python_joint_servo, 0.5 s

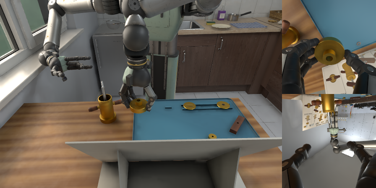R joints 78 85 -118 108 23 50 -20, 480 -253 170, 34 94 0, -94 34 0, 80, tips 0 -50 145, 23 102 129, 0 48 147, -23 102 129. L joints 111 19 -115 89 -72 20 58, 569 95 131, 0 -1 -100, 20 98 -1, 61, tips 0 41 145, 23 -29 147, 0 -38 146, -23 -30 147. Torso joints 741. Base. Camera 1038 292 505, -78 -31 -55, -35 94 -3
right.servo_j([1.358, 1.484, -2.063, 1.889, 0.406, 0.865, -0.355])
right.gripper.move(0.080)
right.move_thumb(0.000, -0.050, 0.145)
right.move_index(0.023, 0.102, 0.129)
right.move_middle(0.000, 0.048, 0.147)
right.move_ring(-0.023, 0.102, 0.129)
left.servo_j([1.942, 0.328, -2.003, 1.558, -1.254, 0.358, 1.010])
left.gripper.move(0.061)
left.move_thumb(0.000, 0.041, 0.145)
left.move_index(0.023, -0.029, 0.147)
left.move_middle(0.000, -0.038, 0.146)
left.move_ring(-0.023, -0.030, 0.147)
torso.move(0.741)
base.move(0.000, 0.000, 0.000)

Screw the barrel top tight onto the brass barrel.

right.servo_j([1.359, 1.484, -2.063, 1.890, 0.404, 0.864, -0.356])
left.servo_j([2.094, 0.122, -2.015, 1.459, -1.244, 0.570, 2.186])
left.gripper.move(0.046)
left.move_thumb(0.000, 0.022, 0.142)
left.move_index(0.023, -0.019, 0.145)
left.move_middle(0.000, -0.028, 0.145)
left.move_ring(-0.023, -0.019, 0.144)
